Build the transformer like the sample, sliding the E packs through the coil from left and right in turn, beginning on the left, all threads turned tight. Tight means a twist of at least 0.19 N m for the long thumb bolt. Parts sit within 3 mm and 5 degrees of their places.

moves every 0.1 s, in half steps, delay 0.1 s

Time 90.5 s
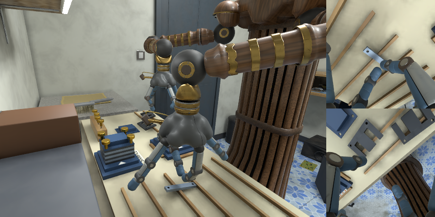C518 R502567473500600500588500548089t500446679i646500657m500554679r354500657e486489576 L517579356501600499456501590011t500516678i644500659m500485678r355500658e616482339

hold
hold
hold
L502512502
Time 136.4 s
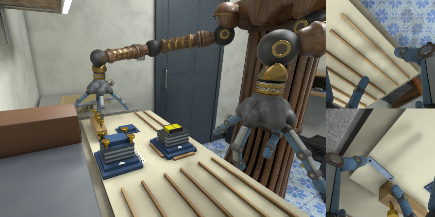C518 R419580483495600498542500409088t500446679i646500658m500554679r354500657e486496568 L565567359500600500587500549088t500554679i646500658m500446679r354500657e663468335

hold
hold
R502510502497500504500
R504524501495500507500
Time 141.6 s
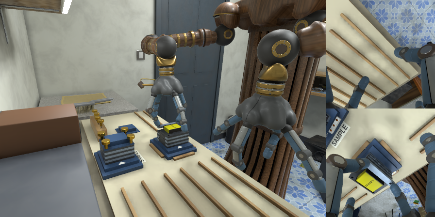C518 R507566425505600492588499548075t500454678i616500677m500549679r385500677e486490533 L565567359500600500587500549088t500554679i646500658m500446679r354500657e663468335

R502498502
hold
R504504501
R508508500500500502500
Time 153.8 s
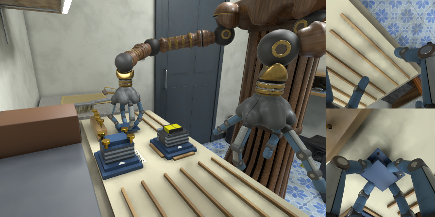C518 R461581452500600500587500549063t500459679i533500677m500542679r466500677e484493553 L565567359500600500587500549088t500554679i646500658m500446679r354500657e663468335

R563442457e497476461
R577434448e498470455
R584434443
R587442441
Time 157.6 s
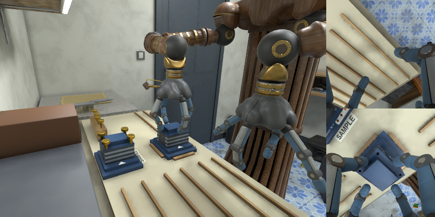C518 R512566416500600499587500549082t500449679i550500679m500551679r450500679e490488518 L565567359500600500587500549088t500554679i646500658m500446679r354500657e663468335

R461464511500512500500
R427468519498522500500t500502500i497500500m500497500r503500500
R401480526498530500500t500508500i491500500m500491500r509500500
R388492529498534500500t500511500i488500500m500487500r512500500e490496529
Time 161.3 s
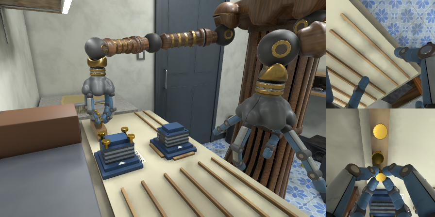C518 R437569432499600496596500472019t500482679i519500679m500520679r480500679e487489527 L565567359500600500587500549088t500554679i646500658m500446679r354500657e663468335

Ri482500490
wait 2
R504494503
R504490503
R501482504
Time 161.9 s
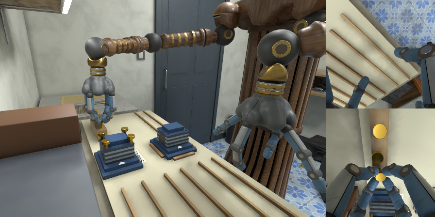C518 R437568432499600496596500472019t500482679i519500679m500520679r480500679e487489528 L565567359500600500587500549088t500554679i646500658m500446679r354500657e663468335

R501474504
R503462505e499476494
R503452505
R501446506
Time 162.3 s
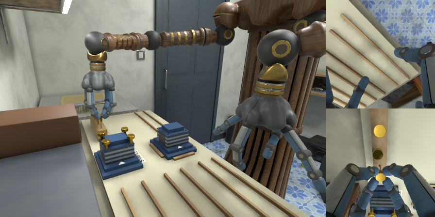C518 R437561432499600496596500472019t500482679i519500679m500520679r480500679e486484529 L565567359500600500587500549088t500554679i646500658m500446679r354500657e663468335

R503452505500498498500
R514466501500490500500
R529482495500478500500
R557488489502458500500
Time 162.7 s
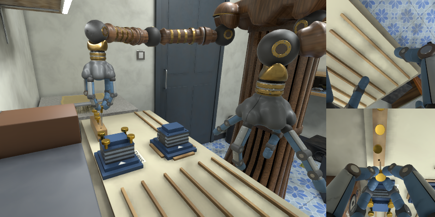C518 R442553431500600496599500484019t500482679i519500679m500520679r480500679e486481530 L565567359500600500587500549088t500554679i646500658m500446679r354500657e663468335

R583488483502438502500e500494502
R602486479502426502500e500490500
R608484478504422503500e502490490
R610486476504418501500e504492480
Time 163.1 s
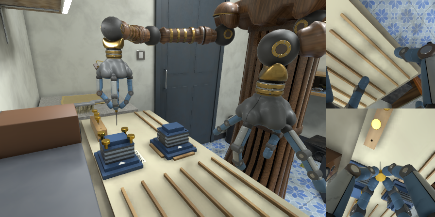C518 R461551427499600497594502533019t500482679i519500679m499520679r480500679e485479531 L565567359500600500587500549088t500554679i646500658m500446679r354500657e663468335

R608486476502418498500e505498474
R608486478502418498500e506498471
R608486478502418500500e508494469
R604488479502424498500e509496465
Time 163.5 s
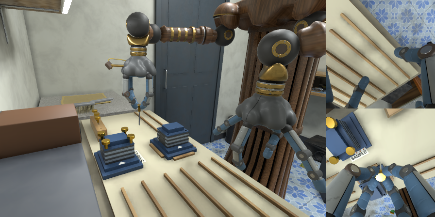C518 R485549421499600499556501583019t500482679i519500679m499520679r480500679e486477527 L565567359500600500587500549088t500554679i646500658m500446679r354500657e663468335

R591488481502434498500e510494461
R565500488502454498500
R534500492500474498500
R513502498498488498500
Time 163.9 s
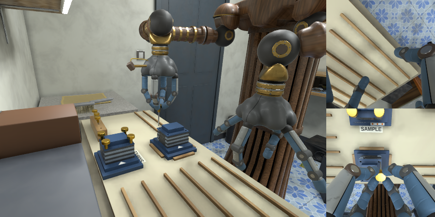C518 R500548418500600500522500597019t500482679i519500679m499520679r480500679e488476522 L565567359500600500587500549088t500554679i646500658m500446679r354500657e663468336

hold
R501498504
hold
hold
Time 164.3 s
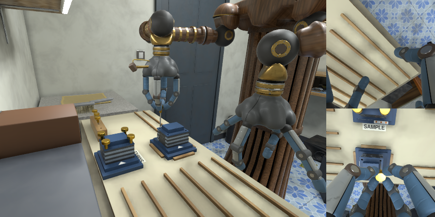C518 R500548418500600500521500598019t500482679i519500679m499520679r480500679e488477522 L565567359500600500587500549088t500554679i646500658m500446679r354500657e663468335

hold
R498500502502500500500
R496504499504500501500
R498504500
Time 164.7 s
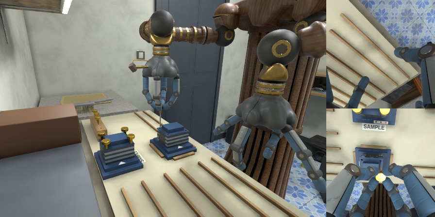C518 R499549417500600501521499598019t500482679i519500679m499520679r480500679e488477521 L565567359500600500587500549088t500554679i646500658m500446679r354500657e663468335

R502504502
R501504504
R501506504
R502506502
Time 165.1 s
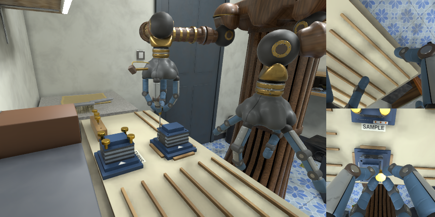C518 R499550417500600502521498598019t500482679i519500679m499520679r480500679e488478520 L565567359500600500587500549088t500554679i646500658m500446679r354500657e663468335

R502506502
hold
hold
hold
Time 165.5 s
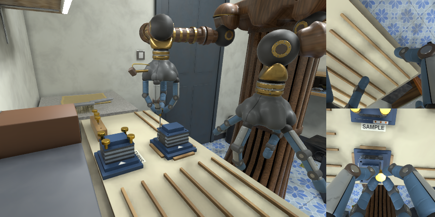C518 R499551417500600502521498598019t500482679i519500679m499520679r480500679e488479520 L565567359500600500587500549088t500554679i646500658m500446679r354500657e663468335

R501506504t499511494i483499490r517501490
R503516505
R503524505t499510494i484499491m500484491r516501491
R501528504t499510495
R501530504t499510495i485499492m500485492
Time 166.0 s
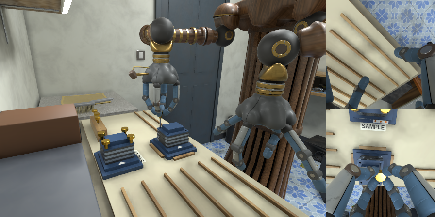C518 R500556417500600502521498598020t500481679i519500679m500520678r480500678e488482520 L565567359500600500587500549088t500554679i646500658m500446679r354500657e663468336

R502528502t499510495r515501492e503514494
R502524502e503510494
R502520502e503512494
R501514504e502508492
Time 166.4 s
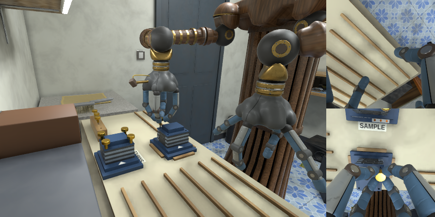C518 R500562417500600502521498598020t500481679i519500679m500520678r480500678e488484520 L565567359500600500587500549088t500554679i646500658m500446679r354500657e663468335

R499508504500508500500e502506492
R499502504500542498500e502514498
R501500504498576498500
R501500504499594496500t499510495i485501492m499485492r515500492e501516506
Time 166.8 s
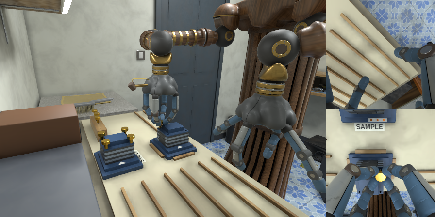C518 R500564418501600502542498591020t500481679i519499679m500520678r480501678e488486521 L565567359500600500587500549088t500554679i646500658m500446679r354500657e663468335

R501500506500600492500
R501500506500600490500e498516508
R501500506502600488500
R503498505504598491500e500516508
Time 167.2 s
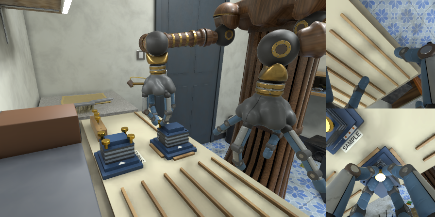C518 R499564418507600498592494538020t500481679i518499679m500520678r479500679e488490524 L565567359500600500587500549088t500554679i646500658m500446679r354500657e663468335

R503498505507594495500
R503500505509592496500e502502492
R504500503509592496500
R504498503509590498500
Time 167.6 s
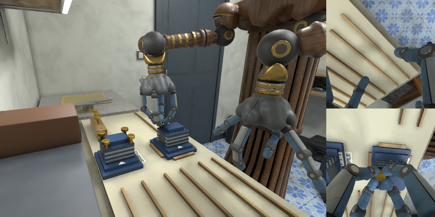C518 R499564418509600497590490458020t500482679i519500679m500521679r480501679e488491524 L565567359500600500587500549088t500554679i646500658m500446679r354500657e663468336

R504498503509590498500e503506496
R504500503507592495500
R502500502507592495500e502506498
R501498504509590496500t499509495i485502491m498484491r515499492
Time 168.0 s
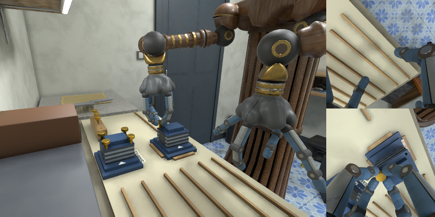C518 R500564418509600497549493413020t500482679i519500679m500521679r480501678e488492525 L565567359500600500587500549088t500554679i646500658m500446679r354500657e663468335

R502498502509590498500e502502490
R502498502509592498500
R501498504509592496500e503508496
R501498504509592496500
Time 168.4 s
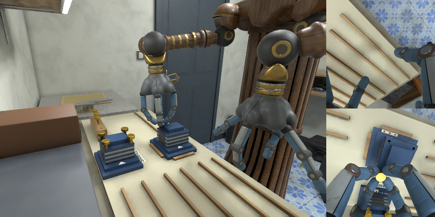C518 R500564418509600497482499402020t500481679i519500679m500520678r480501678e488493525 L565567359500600500587500549088t500554679i646500658m500446679r354500657e663468336

R501498504509590498500e503506496
R501498504507590497500
R501498504507592497500e501504496
R501498504509592496500
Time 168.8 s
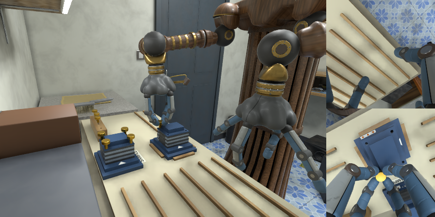C518 R500564418509600497418506444020t500481679i520500679m500520678r480500678e488494525 L565567359500600500587500549088t500554679i646500658m500446679r354500657e663468335

R501498504509592496500e503508494
R501498504509592496500r514499493
R501498506509590498500t499510495m498486493e503508494
R501498506509590498500e503506496
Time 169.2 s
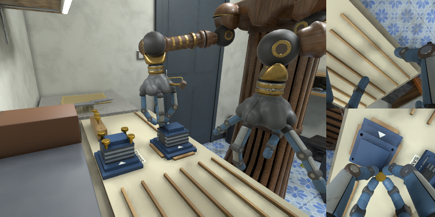C518 R500564418509600497400509502020t500481679i519500679m500520678r480500678e489495524 L565567359500600500587500549088t500554679i646500658m500446679r354500657e663468335

R501498506509592496500e502506498
R501498506509592496500
R503498507509590498500e503510496
R503498507509590498500t499512494m499487494
